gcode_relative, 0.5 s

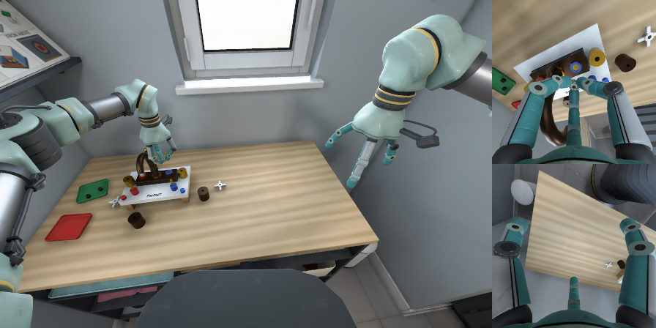R 439 -282 321, 0 0 -100, 0 100 0, 142, tips 0 -82 147, 71 41 147, -71 41 147. L 621 308 175, -1 6 -100, 23 -97 -6, 11, tips 0 13 146, 11 -6 146, -12 -7 146. Base. Camera 110 -1 627, 72 -1 -69, -1 -100 0

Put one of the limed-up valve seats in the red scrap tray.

T1 G91 G1 X0.1 Y-0.3 Z-0.1
T2 G91 G1 X-33.2 Y55.3 Z60.7 A0.1 B0.3 C13.0 S0.0
